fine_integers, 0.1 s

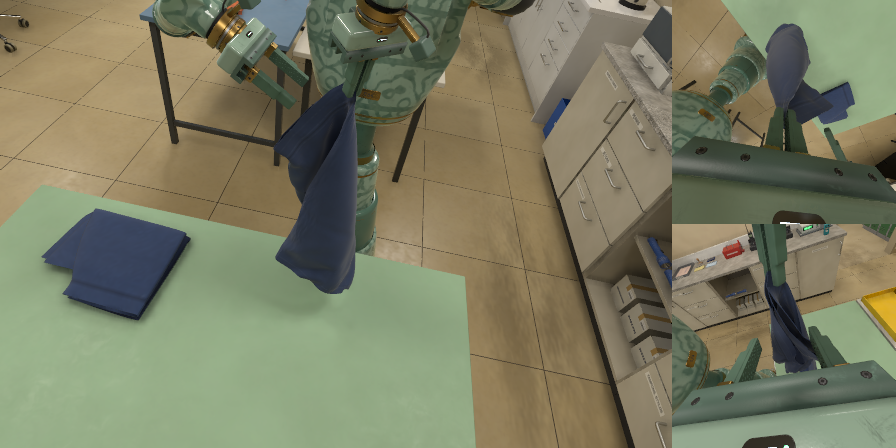R 481 -133 1379, 6 86 -51, 100 -8 -1, 67. L 493 -34 1411, -15 -13 -98, 65 -76 0, 4. Base. Camera 1115 -17 1756, -68 0 -74, -15 98 14
48094,-13264,137851,-16642,-15341,-9389,6685,49337,-3426,141083,28694,10648,-2915,434,0,0,0

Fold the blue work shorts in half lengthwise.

48137,-12677,137800,-16636,-15346,-9402,6385,49307,-3405,141162,28703,10628,-2922,0,9,-1,0
